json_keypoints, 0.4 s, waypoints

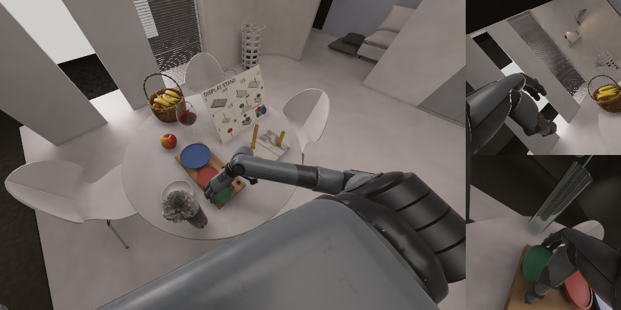R 365 -84 782, 0 6 -100, -9 99 6, 93, tips 17 -13 122, 28 97 125, 6 96 124, -17 97 121. L 614 362 1238, 61 -9 -79, -77 19 -61, 60, tips 17 -9 124, 27 -85 125, 6 -85 125, -16 -85 121. Base. Head -24 55. Camera 116 -29 1449, 52 -23 -82, -41 -91 0
{"right": {"points": [365.0, -90.6, 902.1, 370.5, -140.0, 779.1, 360.4, -27.5, 785.4], "thumb": [17.0, -13.2, 121.8], "index": [28.1, 96.5, 125.1], "middle": [5.6, 96.3, 124.4], "ring": [-17.1, 97.5, 121.1]}, "left": {"points": [541.3, 372.3, 1332.6, 583.2, 369.2, 1213.3, 644.6, 354.0, 1262.0], "thumb": [17.2, -8.7, 123.8], "index": [27.1, -85.2, 124.8], "middle": [5.6, -84.8, 124.6], "ring": [-16.0, -85.2, 121.0]}, "base": [0.0, 0.0, 0.000], "head": [-0.424, 0.967]}

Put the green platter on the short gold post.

{"right": {"points": [365.0, -90.6, 903.0, 370.3, -137.1, 780.2, 360.7, -30.3, 786.3], "thumb": [17.0, -7.6, 123.1], "index": [28.2, 94.9, 125.0], "middle": [5.6, 93.5, 124.4], "ring": [-16.9, 91.2, 121.1]}, "left": {"points": [541.3, 372.2, 1332.7, 583.1, 369.1, 1213.3, 644.8, 353.8, 1262.2], "thumb": [17.3, -8.7, 123.8], "index": [27.0, -85.4, 124.8], "middle": [5.6, -85.2, 124.5], "ring": [-16.5, -85.7, 121.0]}}
